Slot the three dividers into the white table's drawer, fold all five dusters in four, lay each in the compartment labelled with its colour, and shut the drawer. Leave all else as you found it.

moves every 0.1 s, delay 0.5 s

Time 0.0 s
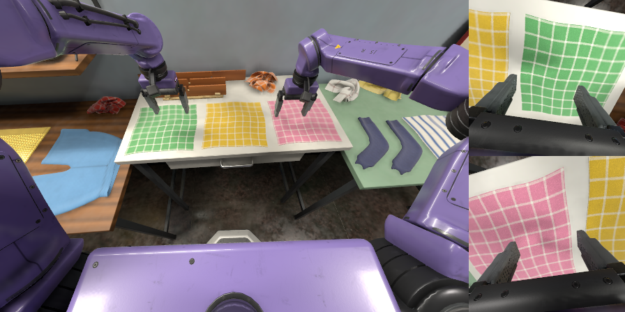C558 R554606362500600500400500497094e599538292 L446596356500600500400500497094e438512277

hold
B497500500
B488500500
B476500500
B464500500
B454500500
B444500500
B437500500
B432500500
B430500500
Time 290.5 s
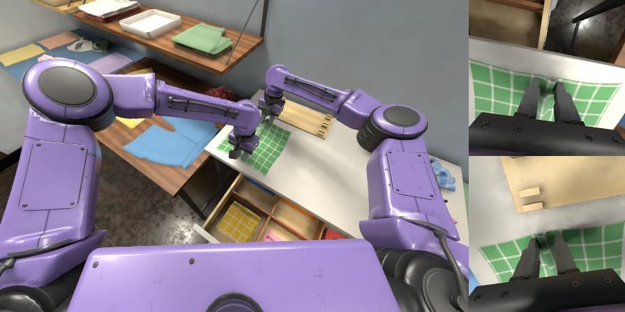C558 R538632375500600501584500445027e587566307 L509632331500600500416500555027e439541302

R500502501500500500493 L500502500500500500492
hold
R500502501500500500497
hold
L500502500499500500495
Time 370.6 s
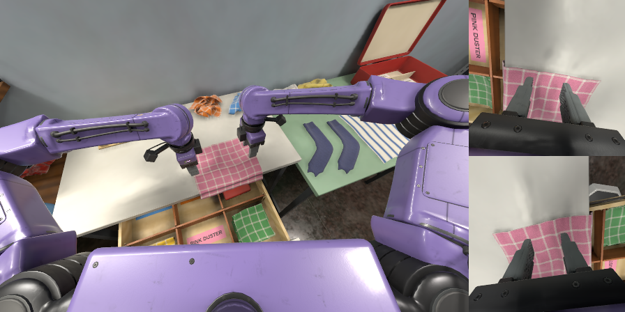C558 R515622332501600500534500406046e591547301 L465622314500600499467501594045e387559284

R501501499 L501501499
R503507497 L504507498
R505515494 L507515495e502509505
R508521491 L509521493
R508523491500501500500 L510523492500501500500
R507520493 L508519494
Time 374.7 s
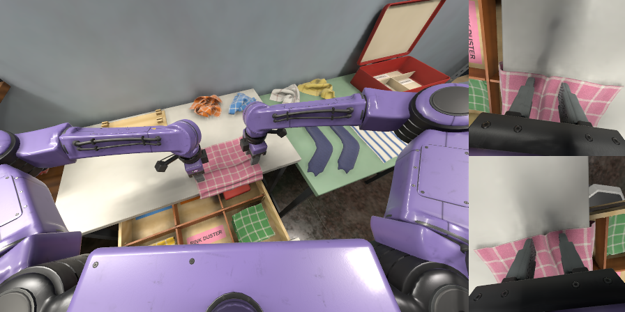C558 R518632329501600500533500405040e593551302 L469632311501600500468500595040e389564288

hold
hold
hold
hold
hold
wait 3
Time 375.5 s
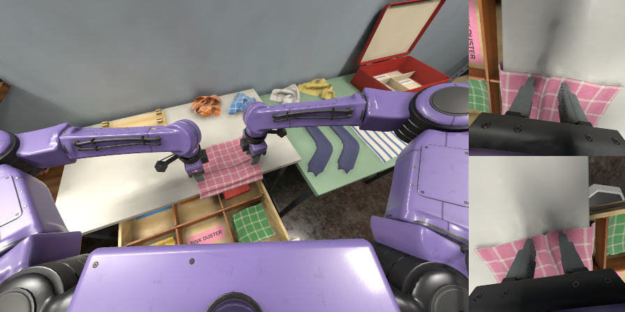C558 R518632329501600500533500405040e593551302 L469632311501600500468500595040e389564288

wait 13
R500502500499500500495 L500501500500500500494
hold
hold
hold
R500502500500500500495 L500501500499500500495
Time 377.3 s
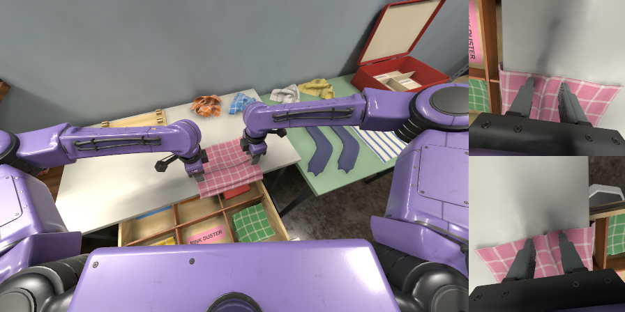C558 R518632329501600500533500405040e593551302 L469632311501600500468500595040e389564288

hold
hold
L500501500500500500500
hold
hold
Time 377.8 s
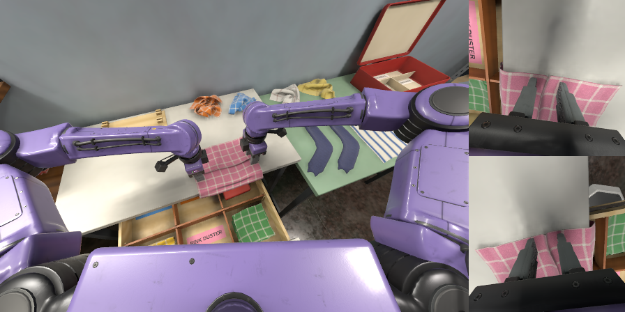C558 R518632329501600500533500406030e593551302 L469632311500600500468500595029e389564288

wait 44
R501502500500500500495 L500501500500500500495
hold
hold
R500502501
hold
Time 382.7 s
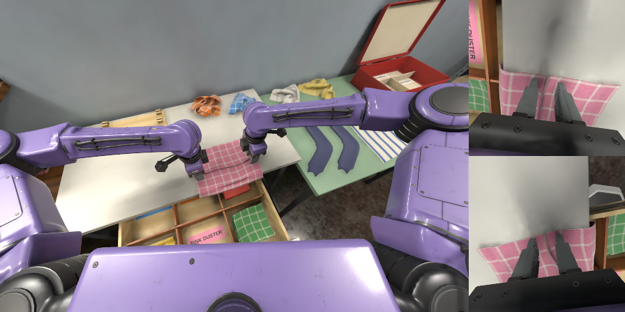C558 R518632329501600500533500406030e593551302 L469632311500600500468500595029e389564288

R500502501499500500497
hold
hold
hold
hold
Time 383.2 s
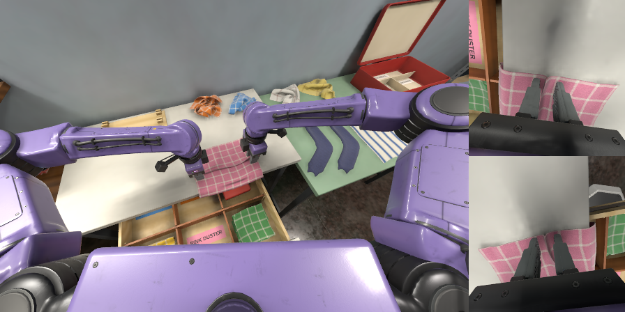C558 R518632329501600500533500406025e593551302 L469632311500600500468500595024e389564288

hold
R501502500500500500503
hold
hold
R500502500500500500497
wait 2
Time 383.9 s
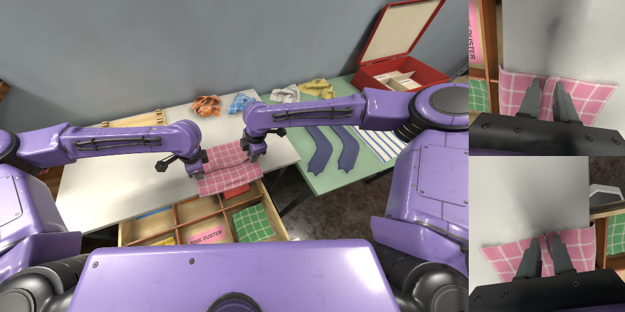C558 R518632329501600500533499406022e593551302 L469632311500600500468500595024e389564288

hold
hold
hold
R500502500500500500503
hold
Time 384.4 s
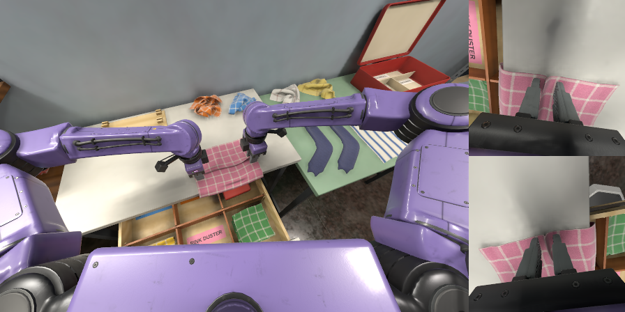C558 R518632329501600500533500406022e593551302 L469632311500600500468500595024e389564288

hold
R501502500500500500497
hold
hold
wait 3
R500502500499500500503
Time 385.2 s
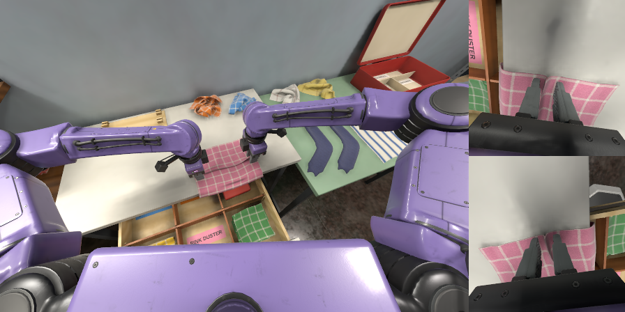C558 R518632329501600501533500406022e593551302 L469632311500600500468500595024e389564288

hold
hold
R500502500500500500497
hold
hold
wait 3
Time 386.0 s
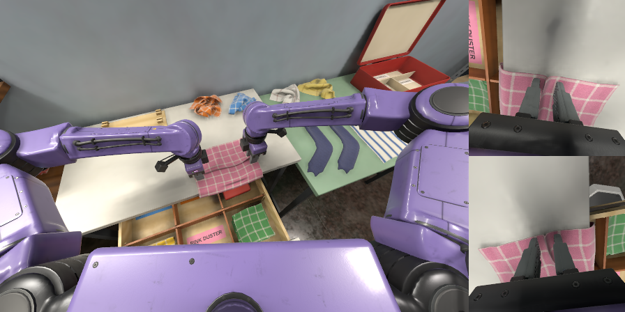C558 R518632329501600500533500406025e593551302 L469632311500600500468500595024e389564288

hold
R501502500500500500503
hold
hold
R501502500499500500497
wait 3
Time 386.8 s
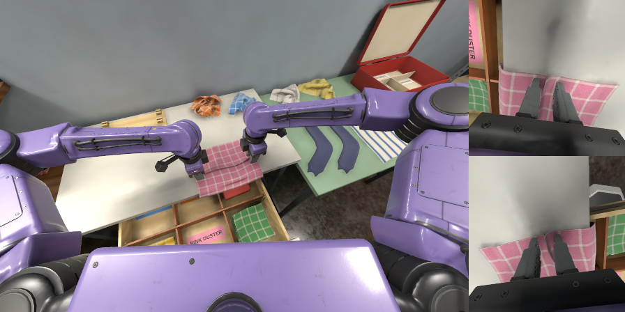C558 R518632329501600500533500406025e593551302 L469632311500600500468500595024e389564288

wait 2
R500502500500500500503
hold
R500502500500500500496 L499501500499500500495
hold
L499501501500500500497
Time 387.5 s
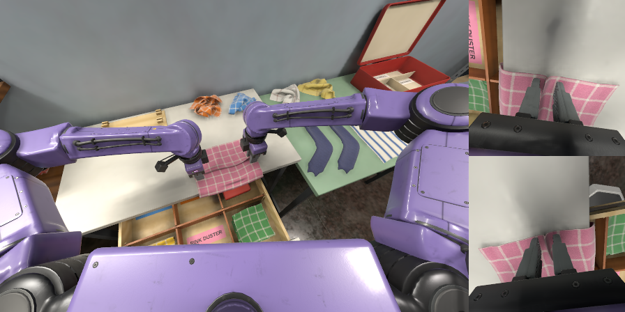C558 R518632329501600500533500406022e593551302 L469632311500600500468500595024e389564288

R501502500500500500497 L500501501500500500500
hold
hold
hold
R500502501500500500497 L500501500500500500497
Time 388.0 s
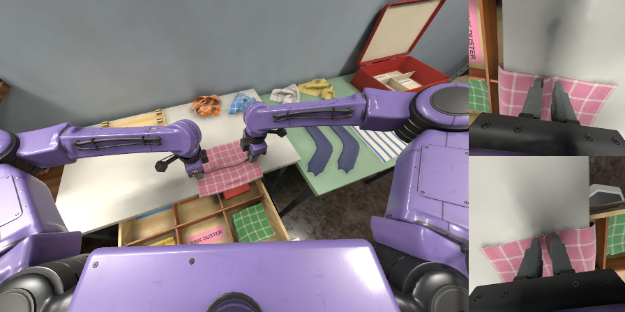C558 R518632329501600500533500406019e593551302 L469632311500600499468501595016e389564288

hold
R500502501500500500496 L500501500500500500496
hold
R501502500499500500497
hold
R501502500499501500506
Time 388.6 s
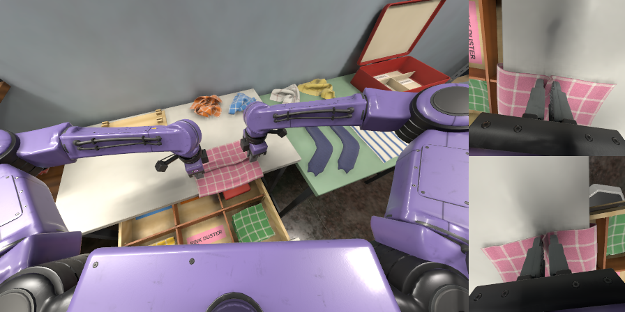C558 R518632329500600500533500406014e593551302 L469632311500600500468500595013e389564288

hold
hold
R500502501500500500500
R500502501500500500497 L500501500500500500497
hold
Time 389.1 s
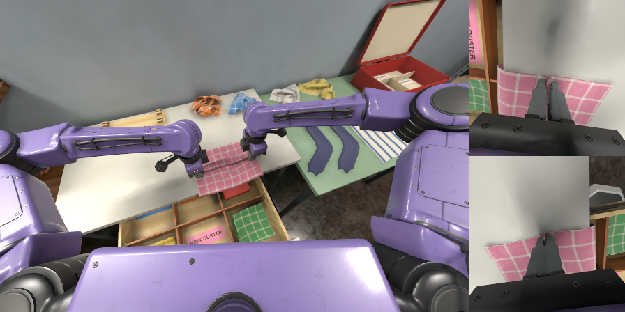C558 R518632329500600500533500406003e593551302 L469632311500600500468500595009e389564288

L499501501
R500502500500500500504
R501502500500500500495
hold
hold
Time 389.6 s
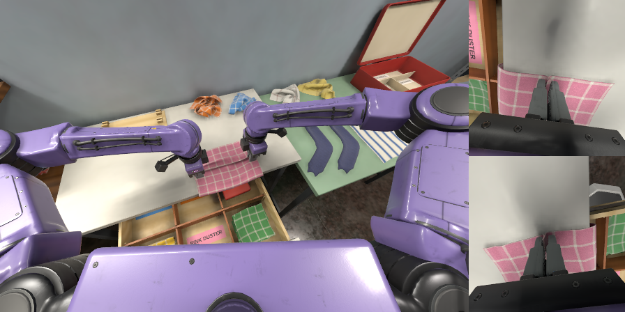C558 R518632329500600500533500406003e593551302 L469632311500600500468500595007e389564288

hold
hold
hold
hold
hold
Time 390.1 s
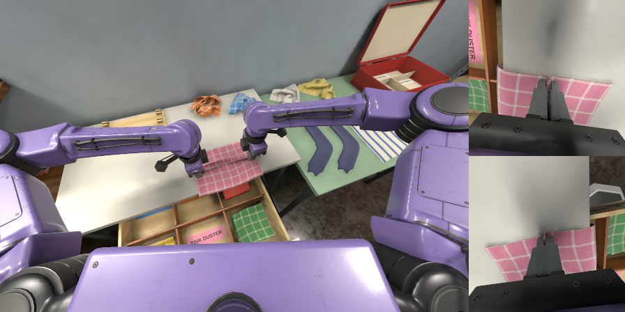C558 R518632329500600500533500406003e593551302 L469632311500600500468500595007e389564288

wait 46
R502493497e503499498 L502493497
R504484494e506495495 L504484494
R506476491e510490491 L506476491
R507471490e509487490 L507471489
R507471489 L507471488
R507471489 L507471489e502485499
R507471489 L507471490e503484499
R507472488 L507472489e504485499
R509474485 L509475485e506484500
R512478481 L512478480e508484502
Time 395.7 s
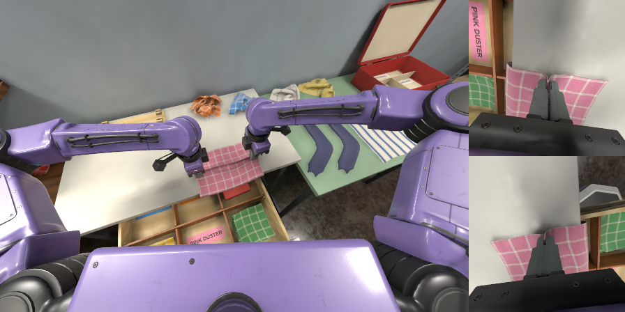C558 R520626326500600500533500406003e596549299 L470626309500600500468500595007e390560287

R514481478 L514481477
R515482477 L515482476
R515482476500499499500 L515482475
R515482476 L515483475499499500500
R515483475 L515482475
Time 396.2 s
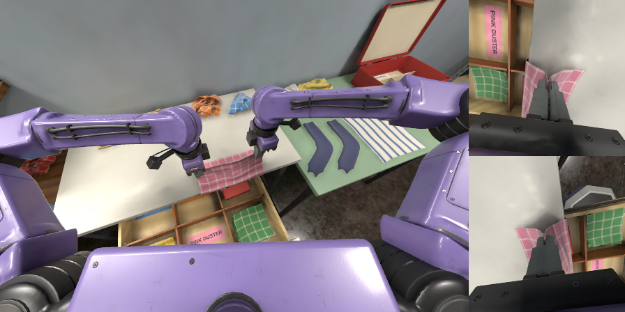C558 R522615322500600500533500405003e600543294 L473615305500600500468500595007e391554287

R515485477 L515485476e513485503
R511498482 L512497481
R507512488499500500500 L507512487
R503524493e505513504 L503524493
R501528497 L500528498
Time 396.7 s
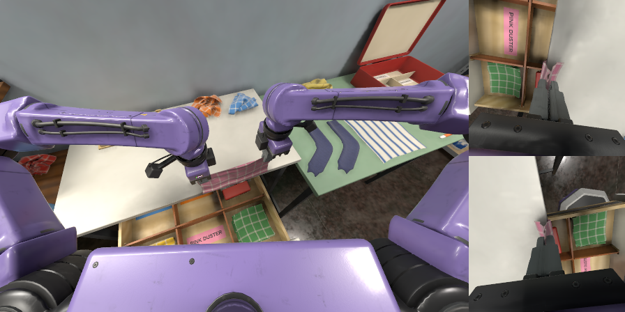C558 R528607312500600501533500406003e608539286 L479607295500600500467500594007e396546288

R497522508 L497522508
R493513519 L493513519e493514501
R490505528 L490505529e490514498
R487502533 L487503533
R487501535 L487501535
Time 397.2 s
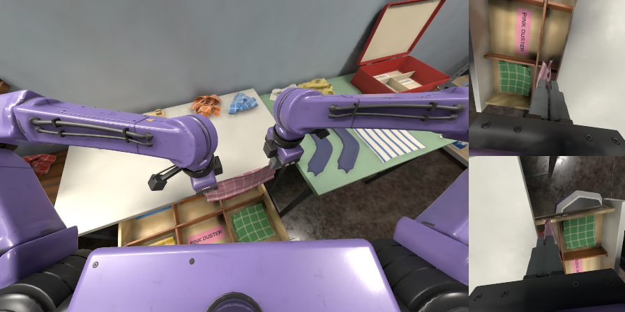C558 R532608307501600500534500406003e611540283 L482607289500600499467501594007e399544290

R487501535 L487501535
R488501535e482504516 L488500535
R488501535e482505516 L487501535
R487501535e482506516 L487501535
R487502535 L487502535
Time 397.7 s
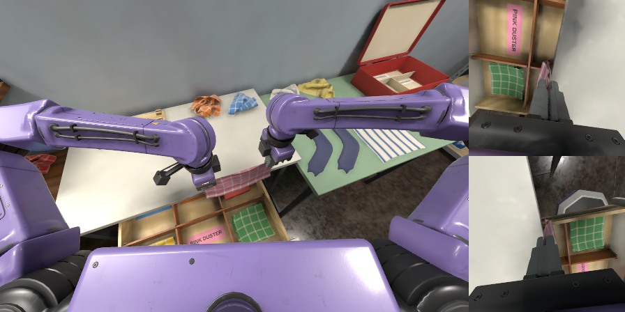C558 R529613314501600499533499406003e606543289 L480613297500600499467501594007e396551290

R488506532 L488506532e497511501
R490511529 L490511529e497513502
R491515526 L491515526e498516503
R491517525 L491517525e499513503
R491517524 L491518524e500512503
